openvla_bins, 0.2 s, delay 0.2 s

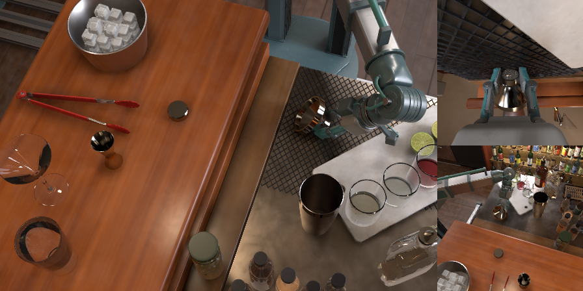R 242 -47 1415, -51 15 85, -37 85 -37, 35. Base. Camera 1296, -8 -43 -90

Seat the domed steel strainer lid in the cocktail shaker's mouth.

127 122 115 127 130 127 0 128 128 128
